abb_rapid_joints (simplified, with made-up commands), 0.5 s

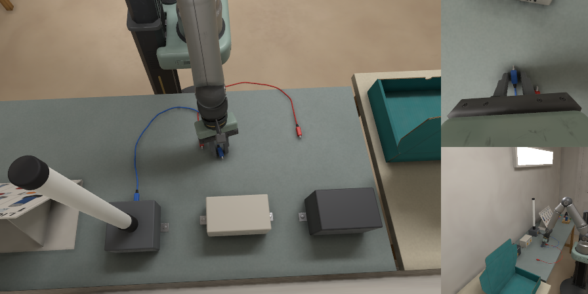R joints 93 26 8 134 7 2 -18, 83 -431 15, 8 -32 -94, -97 -25 0, 27. Torso joints 495. Base. Camera 70 -764 857, 2 38 -93, 100 -5 0
MoveAbsJ [93.1,26.1,7.8,133.8,6.7,1.5,-17.9], v10, fine, tool0;
g_MoveTo 26.6;
Set_torso [494.9];
Set_base [0.0,0.0,0.0];

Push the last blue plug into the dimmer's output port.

MoveAbsJ [90.6,24.6,6.0,133.4,7.5,3.2,-16.6], v20, fine, tool0;
g_MoveTo 0.0;
Set_base [-0.2,0.0,0.0];
